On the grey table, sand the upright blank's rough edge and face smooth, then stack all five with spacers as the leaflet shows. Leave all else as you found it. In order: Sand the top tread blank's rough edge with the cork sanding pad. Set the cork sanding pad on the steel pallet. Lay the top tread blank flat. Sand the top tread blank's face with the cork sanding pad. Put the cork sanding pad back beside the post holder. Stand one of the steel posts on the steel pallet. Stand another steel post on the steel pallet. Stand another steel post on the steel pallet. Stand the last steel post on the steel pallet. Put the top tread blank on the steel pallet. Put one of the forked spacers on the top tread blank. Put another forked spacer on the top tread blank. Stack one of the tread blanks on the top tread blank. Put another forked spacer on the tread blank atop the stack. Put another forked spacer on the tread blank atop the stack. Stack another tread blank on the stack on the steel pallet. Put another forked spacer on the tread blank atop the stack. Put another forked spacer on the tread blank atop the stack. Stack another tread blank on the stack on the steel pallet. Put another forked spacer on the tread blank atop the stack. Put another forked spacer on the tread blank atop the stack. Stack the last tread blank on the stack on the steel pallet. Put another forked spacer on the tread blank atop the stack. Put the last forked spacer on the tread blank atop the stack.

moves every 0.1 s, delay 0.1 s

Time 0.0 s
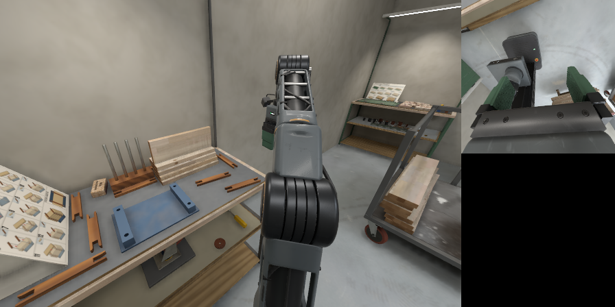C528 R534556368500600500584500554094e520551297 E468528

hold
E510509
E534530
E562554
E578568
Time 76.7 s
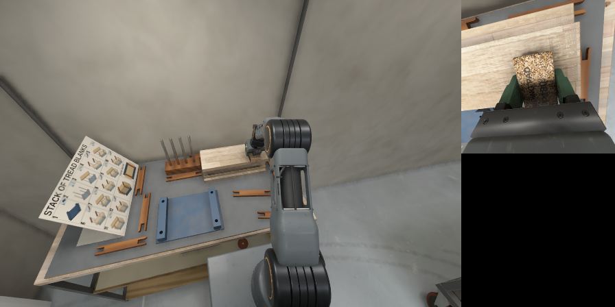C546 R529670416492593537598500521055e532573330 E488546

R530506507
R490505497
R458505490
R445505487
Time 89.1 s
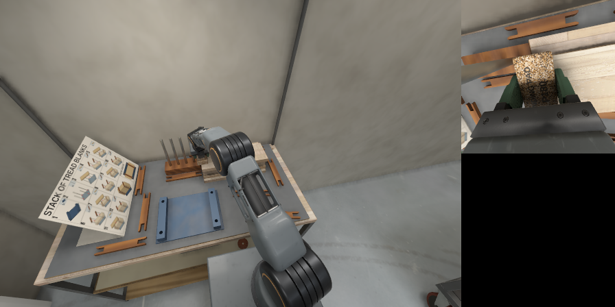C546 R457670411492593537598500521055e497583327 E488546

R510482494500501500500
R521477490500504501500
R534475486500509501500
R540476483500512500500
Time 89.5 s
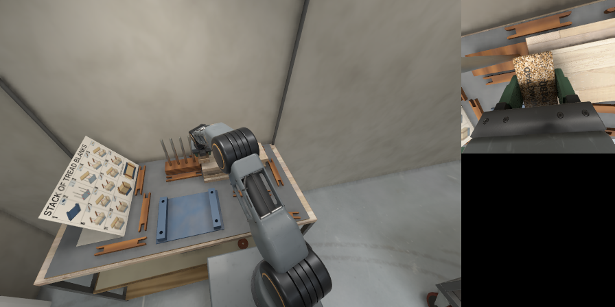C546 R461663408492592538598501519055e500576324 E488546

R533482486500510500500
R522489491500507499500
R511495496
hold
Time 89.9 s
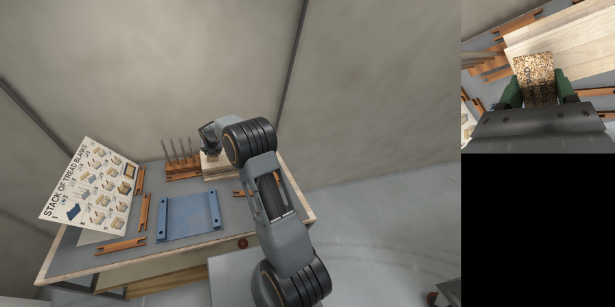C546 R474656403497592539600501505055e506565318 E488546

hold
hold
hold
B499500497
B497500490
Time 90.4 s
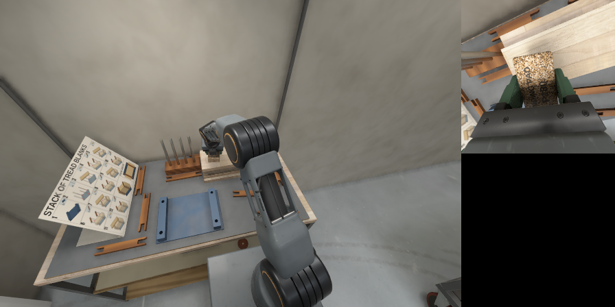C546 R476655402498592539600500504055e507565318 E488546

B495500482
B492500475
R501500500 B490500468
B488500461
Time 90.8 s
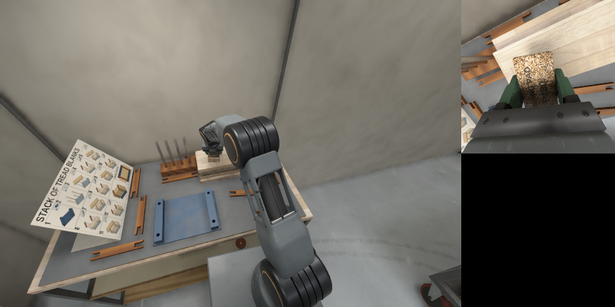C546 R476655402498592539600500504055e507565318 E488546

R501500500500501501500 B486501455
B484501449
R501499500500500500500 B482501444
B481501439
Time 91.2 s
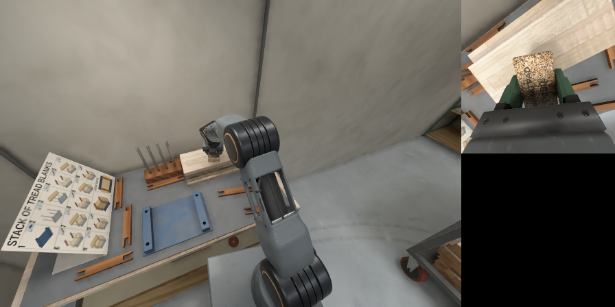C546 R476655402498592539600501503055e507565318 E488546

B479501434
B478502429
R501500500 B477502425
B476502423
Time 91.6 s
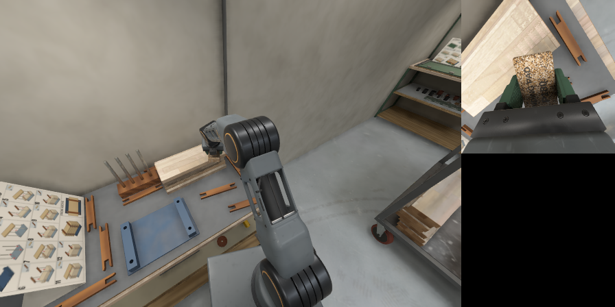C546 R476655402498592539600501504055e507565318 E488546

B474502420
B474502418
B473502415
B473502415
